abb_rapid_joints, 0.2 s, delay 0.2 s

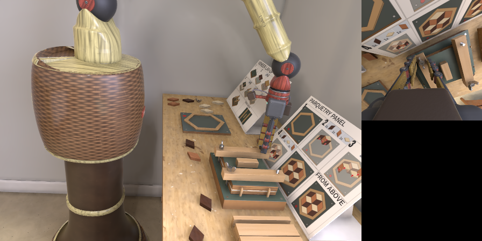R joints 14 33 44 68 0 35 4, 647 -148 117, 1 -1 -100, -31 -95 0, 32. Torso joints 395. Base. Camera 326 -933 556, 3 90 -43, 99 2 10
MoveAbsJ [13.5,32.6,43.6,67.6,-0.2,35.3,4.5], vmax, fine, tool0;
g_MoveTo 31.7;
Set_torso [395.0];
Set_base [0.0,0.0,0.0];

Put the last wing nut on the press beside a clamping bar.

MoveAbsJ [11.1,27.5,44.0,71.6,-0.2,36.0,7.0], vmax, fine, tool0;
